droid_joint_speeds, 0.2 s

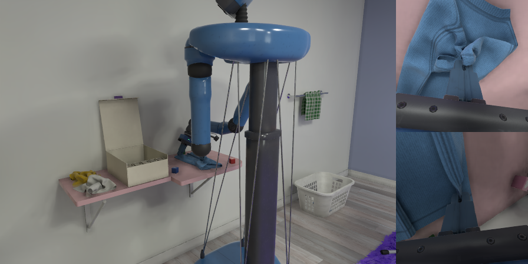R joints -16 20 74 31 -84 15, 545 38 32, 0 54 -84, 0 84 54, 3. L joints -41 -7 116 -2 -107 56, 331 15 52, 5 0 -100, -29 96 -2, 3. Torso joints 704. Base. Camera -958 1027 556, 78 -59 -21, -61 -79 -1

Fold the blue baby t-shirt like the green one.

[0.06, -0.02, -0.07, 0.13, 0.07, -0.11, 0.96, 0.05, 0.09, -0.22, 0.13, 0.00, 0.06, 0.96, 0.000, 0.000, 0.000, 0.00]
